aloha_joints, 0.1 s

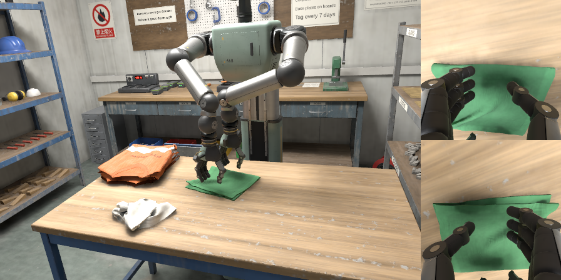R joints 87 -7 -127 64 -55 12 -98, 548 35 862, 0 -1 -100, -10 -100 1, 51, tips 0 -35 145, 23 33 147, 0 34 147, -23 34 147. L joints 75 18 -109 106 -69 -20 82, 384 46 859, 0 -2 -100, 8 100 -2, 51, tips 0 35 145, 23 -33 147, 0 -33 147, -23 -33 147. Torso joints 847. Base. Camera 1580 654 1449, -81 -48 -33, -48 87 -8
[1.312, 0.321, -1.909, 1.856, -1.211, -0.353, 1.426, 0.40, 0.000, 0.035, 0.145, 0.023, -0.033, 0.147, 0.000, -0.033, 0.147, -0.023, -0.033, 0.147, 1.515, -0.130, -2.221, 1.114, -0.967, 0.210, -1.715, 0.40, 0.000, -0.035, 0.145, 0.023, 0.033, 0.147, 0.000, 0.034, 0.147, -0.023, 0.034, 0.147, 0.847, 0.000, 0.000, 0.000]

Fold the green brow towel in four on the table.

[1.307, 0.319, -1.911, 1.849, -1.207, -0.356, 1.420, 0.40, 0.000, 0.035, 0.145, 0.023, -0.033, 0.147, 0.000, -0.033, 0.147, -0.023, -0.033, 0.147, 1.509, -0.131, -2.224, 1.109, -0.963, 0.208, -1.717, 0.40, 0.000, -0.035, 0.145, 0.023, 0.033, 0.147, 0.000, 0.034, 0.147, -0.023, 0.034, 0.147, 0.847, 0.000, 0.000, 0.000]
